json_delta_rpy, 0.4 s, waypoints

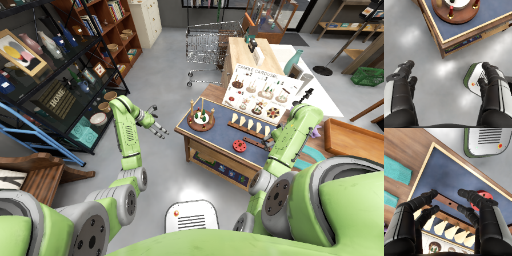R 373 -460 122, 0 0 -100, 3 100 0, 38, tips 18 -27 146, 18 27 147, -18 27 147, -18 -26 146. L 559 141 128, 19 -41 -89, -88 -47 3, 126, tips 18 74 147, 18 -74 147, -18 -74 147, -18 74 147. Base. Camera 104 -9 741, 57 -5 -82, -10 -100 0

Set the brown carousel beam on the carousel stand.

{"right": {"position": {"x": 38.4, "y": 4.8, "z": -18.6}, "rotation": {"roll": -0.3, "pitch": -7.9, "yaw": 23.9}, "thumb": {"thumb_x": 0.0, "thumb_y": -0.1, "thumb_z": 0.0}, "index": {"index_x": 0.0, "index_y": 0.1, "index_z": -0.1}, "middle": {"middle_x": 0.0, "middle_y": 0.1, "middle_z": -0.1}, "ring": {"ring_x": 0.0, "ring_y": 0.0, "ring_z": -0.1}}, "left": {"position": {"x": 1.0, "y": 1.2, "z": -0.6}, "rotation": {"roll": -0.1, "pitch": 0.0, "yaw": 0.0}}, "base": {"forward": -0.1, "left": -0.1, "turn_left": 0.0}}
